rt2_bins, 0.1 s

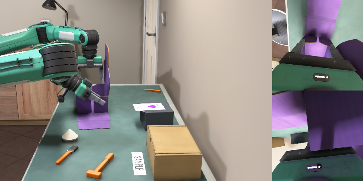R 616 -87 68, 80 -10 -59, 13 99 0, 20. L 604 122 100, 0 1 -100, 99 -14 0, 89. Base. Camera 359 -1394 518, 29 91 -29, 96 -29 2

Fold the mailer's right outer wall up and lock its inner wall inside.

0 127 129 131 128 128 128 209 128 128 128 128 128 128 49 128 128 128
